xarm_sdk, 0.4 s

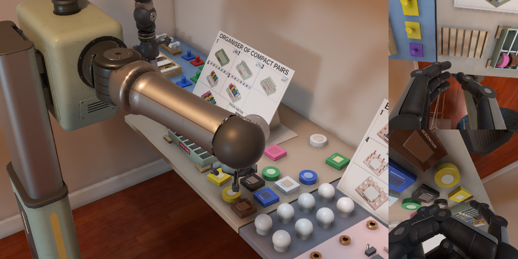R 385 -233 77, 18 52 -84, -86 50 13, 59, tips 0 -36 139, 23 -43 47, 0 41 147, -23 -44 44. L 404 291 167, 0 0 -100, 1 -100 0, 10, tips 0 15 145, 23 -13 147, 0 -13 147, -23 -13 146. Base. Camera -323 -1212 1020, 43 72 -55, 85 -53 -3
right.set_servo_cartesian([384.5, -233.3, 76.9, 171.5, 32.3, -124.8])
right.set_gripper_position(399)
right.move_thumb(0.0, -35.7, 139.2)
right.move_index(23.0, -43.2, 47.2)
right.move_middle(0.0, 41.1, 147.0)
right.move_ring(-23.0, -44.3, 44.3)
left.set_servo_cartesian([404.3, 290.8, 167.2, -180.0, -0.1, 0.4])
left.set_gripper_position(67)
left.move_thumb(0.0, 14.6, 144.8)
left.move_index(23.0, -13.1, 146.7)
left.move_middle(0.0, -13.0, 146.9)
left.move_ring(-23.0, -12.6, 146.4)
base.move(0.0, 0.0, 0.0)

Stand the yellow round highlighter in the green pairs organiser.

right.set_servo_cartesian([383.8, -240.3, 75.7, 174.8, 33.1, -120.1])
right.set_gripper_position(402)
right.move_thumb(0.0, -36.1, 139.2)
right.move_index(23.0, -42.2, 45.0)
right.move_middle(0.0, 40.7, 147.0)
right.move_ring(-23.0, -43.0, 42.0)
left.set_servo_cartesian([404.9, 291.0, 166.8, -180.0, 0.0, 0.4])
left.set_gripper_position(66)
left.move_thumb(0.0, 13.8, 144.5)
left.move_index(23.0, -13.0, 146.8)
left.move_middle(0.0, -12.9, 146.9)
left.move_ring(-23.0, -12.3, 146.3)
base.move(0.0, -0.2, 0.0)
